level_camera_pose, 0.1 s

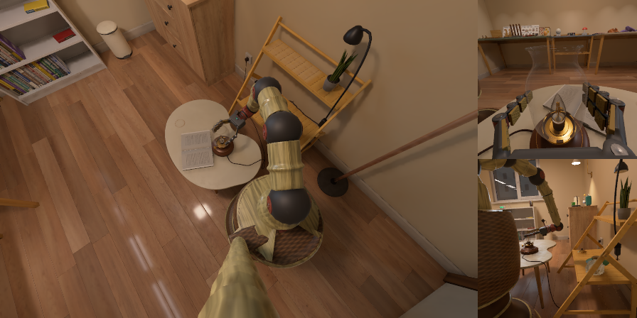R -115 926 517, -73 19 -65, -67 -1 74, 109. Base. Camera 1181, 0 93 37, 100 0 0
R471731379427519435433499574109 B500500500

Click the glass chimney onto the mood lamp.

R471733379427520435433499575100
